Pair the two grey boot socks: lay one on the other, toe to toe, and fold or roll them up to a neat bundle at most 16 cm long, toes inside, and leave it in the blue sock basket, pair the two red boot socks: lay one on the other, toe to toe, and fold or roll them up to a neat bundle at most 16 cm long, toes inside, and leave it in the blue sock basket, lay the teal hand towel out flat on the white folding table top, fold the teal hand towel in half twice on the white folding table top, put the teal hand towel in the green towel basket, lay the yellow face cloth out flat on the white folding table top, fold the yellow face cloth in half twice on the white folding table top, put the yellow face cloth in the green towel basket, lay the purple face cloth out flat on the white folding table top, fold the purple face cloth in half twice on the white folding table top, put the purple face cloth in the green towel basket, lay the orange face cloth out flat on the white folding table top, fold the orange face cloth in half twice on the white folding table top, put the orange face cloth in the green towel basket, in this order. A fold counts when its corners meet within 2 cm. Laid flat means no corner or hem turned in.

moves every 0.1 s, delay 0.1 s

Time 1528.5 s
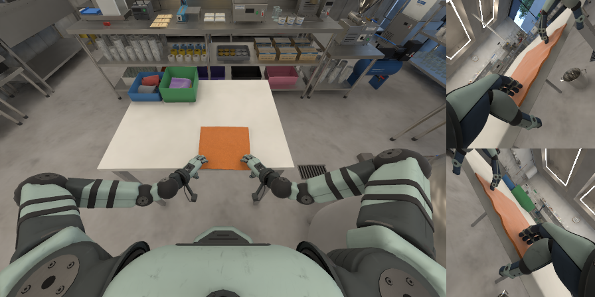C556 R523655329480591536458459581070t513498604i518581605m503581605r490581603e600583292 L470655329520591535456540420070t512502605i518419605m503420605r489419602e384595283 E500556

R500505493509500505500m500498500 L500505495509500496500
R500505494508500504500i500498500 L500504495508499496500
R500504495508500504500m501498500e499524491 L501504495508499495500
R500504494508500504500e500524489 L501504495508500495500
R501505494508501504500e499523489 L500504495508500496500i499501500
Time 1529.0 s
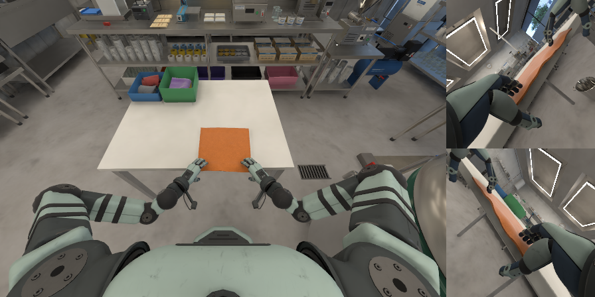C556 R523657327473582550461443573070t513498604i517581606m503581605r490581603e599597288 L470657327527583549461556427070t512502605i518419605m503420605r489419602e387605280 E500556

R500504494508500504500i500498500e497521490 L500504495508500496500
R500504495508500504500e497520490 L501504495508500496500
R500504495508500504500e497518491 L501504495508500496500
R500503496e497512494
hold
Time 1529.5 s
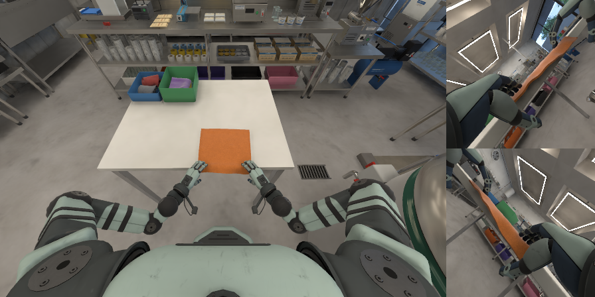C556 R523658325468572561466431564070t513498604i517581605m503581605r490581603e598607283 L470658326533573560465569436070t512502605i517419605m503420605r489419602e389612278 E500556

R500501499500500500500
Lm501502500
hold
Ri501498500 Li501501500
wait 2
R501501499 L499501498m500502500
R502501499e503501495 L498501497501500500500
R502501500500501500500e504502493 L497501496
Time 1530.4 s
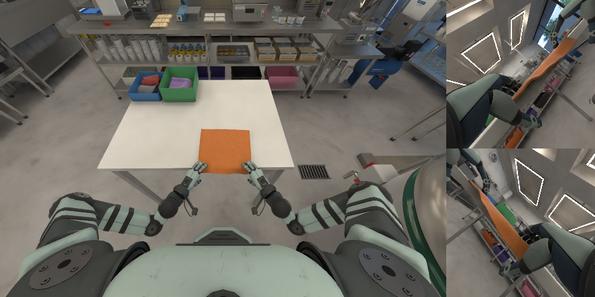C556 R523659325467571563467429562070t513498604i518581605m503581605r490581603e598608282 L470659325534571561466570437070t512502605i518419605m504419605r489419602e390612277 E500556

R502501500i499498501e504502493 L497500497m499502501
R502499500501500500500e504501494 L498499499501499499500
R502497501501500501500e504501494 L499496501i499502501
R501495501502500501500e504501495 L500494502501500499500
R500495501502500501500m500499500e502502495 L501494502i499500501
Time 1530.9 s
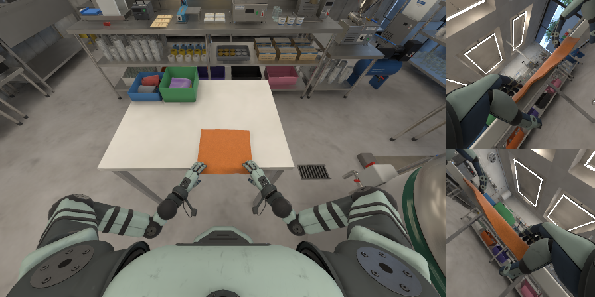C556 R524658326467569564468428562069t513498604i518579606m504579605r490581603e600609279 L469658325534570563467571438069t512502605i518420605m503420606r489419602e389613276 E500556

R497495503i500501499m500501500e500503497 L503495504501500499500i500499500m500499499
R494497504m500502500e498503499 L506496506502500499500
R492497506501500501500e497504501 L508498508
R492497507i500501500e496504501 L508498508
R492498506e495504502 L508498508501500500500
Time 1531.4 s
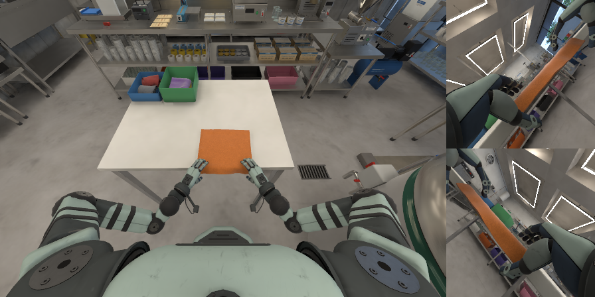C556 R521656328466568565469426560070t513498604i518580605m504580605r490581603e600611277 L472656328535568564468573440070t512502605i517419606m503420605r489419602e390613278 E500556

R492498506 L508497508
R492498506501500500500 L508497507501500499500
R492497506 L507498507501500499500
R495498504 L504499505
R498499501 L502499501501500500500
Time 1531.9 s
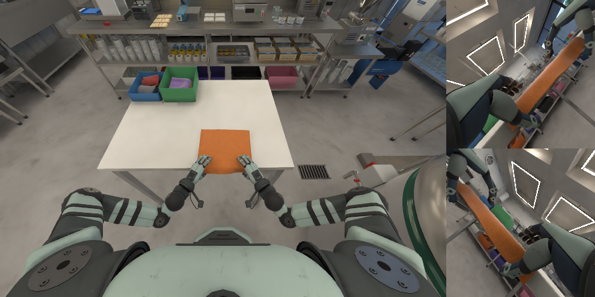C556 R517655332466567566469426559070t513498604i518580605m504581605r490581603e597612279 L476655333536567565468574441070t512502605i517419606m503420605r489419602e394614281 E500556

hold
hold
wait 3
R501499499 L500500499
hold
hold
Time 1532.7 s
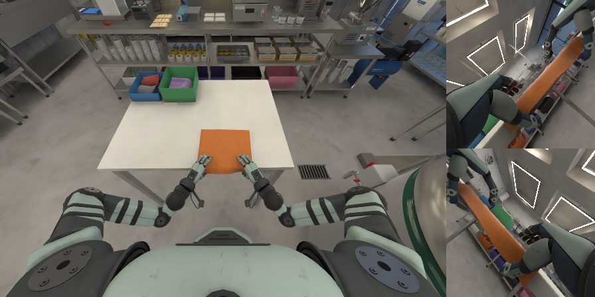C556 R517655332466567566469426559070t513498604i518580605m504581605r490581603e597612280 L476655333535567566468575441070t512502605i517419606m503420605r489419602e394614282 E500556

hold
R500500497t500504500i500496500m500497500r500498500 L500500497t500497500i500502500m500503500r500503500
R500500495t500506500i500495500m500495500r500495500 L500500495t500495500i500505500m500505500r500505500
R501500494501500501500i500495500r500496500 L499499494i500508500m500505500r500505500
R501500494t499505500i500495500m500495500r500496500 L499499494501500499500t500496500i500503500m500505500r500505500
R501501494t499504500i500496500m500495500r500496500 L499500494t500496500i500503500m500505500r500505500
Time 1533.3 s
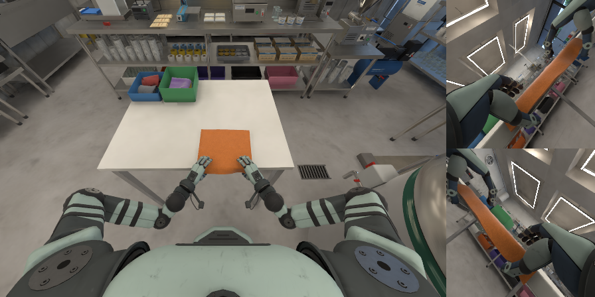C556 R517655331466566566470425559061t513503604i518576605m504577605r490577603e597613279 L476656331536567565468575441061t513498605i517424606m503424605r489423602e394615281 E500556

R500500494501500500500t500510500i500494500m500497500r500493500e502505493 L499500494i500500499m500501500r500505500
R500500494t500501500i500499500m500499500r500500499e503505491 L499500494t501484500i500508500m500504500r500502500
R500500495t500499500m500499500r500499500e502504492 L499501495t500498500i501500500m500501500
R500500495t500497500i500501500 L500501495t500497500i500503500m500502500
R501501496 L500501496t500506500i500498500m500499500
